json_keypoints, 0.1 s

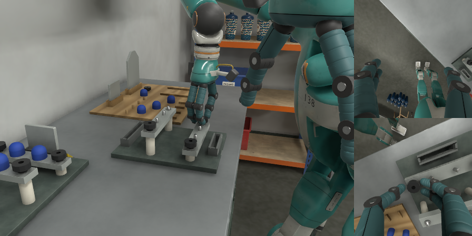R 377 -168 915, 0 -1 -100, 85 53 0, 31, tips 0 -24 145, 12 23 147, -12 23 146. L 507 232 1076, 0 0 -100, 0 -100 0, 126, tips 0 75 145, 12 -74 147, -12 -74 147. Base. Camera 736 435 1180, -40 -84 -36, -91 42 2
{"right": {"points": [376.4, -167.5, 1034.6, 355.4, -181.6, 914.6, 398.4, -154.9, 914.7], "thumb": [0.0, -24.5, 145.5], "index": [11.5, 23.0, 146.6], "middle": [-11.5, 23.5, 146.5]}, "left": {"points": [507.4, 231.9, 1196.3, 507.6, 158.7, 1076.3, 507.3, 304.8, 1076.2], "thumb": [0.0, 75.1, 145.4], "index": [11.5, -74.0, 146.6], "middle": [-11.5, -74.0, 146.5]}, "base": [0.0, 0.0, 0.000]}

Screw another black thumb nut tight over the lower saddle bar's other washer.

{"right": {"points": [377.6, -167.8, 1034.9, 364.6, -190.7, 915.2, 390.8, -147.3, 914.7], "thumb": [0.0, -24.4, 145.5], "index": [11.5, 23.2, 146.6], "middle": [-11.5, 23.7, 146.4]}, "left": {"points": [507.6, 231.9, 1195.9, 507.7, 158.7, 1076.0, 507.5, 304.8, 1075.9]}, "base": [0.1, -0.1, 0.000]}
